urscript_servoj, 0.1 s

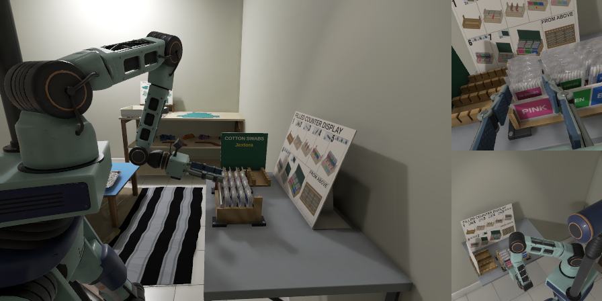R joints -43 66 14 129 -114 92 7, 440 171 83, 92 -28 -27, -28 -96 2, 56. Torso joints 405. Base. Camera 187 -548 400, 34 90 -28, 94 -35 3
servoj([-0.7537, 1.1474, 0.2405, 2.2557, -1.9842, 1.5991, 0.1158])
rq_move(151)
set_torso([0.405])
set_base([0.000, 0.000, 0.0000])

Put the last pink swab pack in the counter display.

servoj([-0.7544, 1.1474, 0.2411, 2.2543, -1.9830, 1.5989, 0.1144])
rq_move(145)
